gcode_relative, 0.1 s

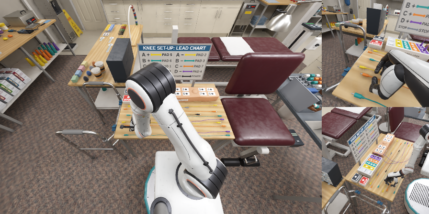R 425 393 36, 1 46 -89, 100 -1 0, 3, tips 25 49 155, 26 85 156, 9 62 105, -14 57 94, -31 55 84. Base. Head 0 54. Camera 14 158 864, 58 0 -81, 0 -100 0

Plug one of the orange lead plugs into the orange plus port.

G91 G1 X0.6 Y1.9 Z-0.8 A0.0 B0.0 C0.0 S2.5
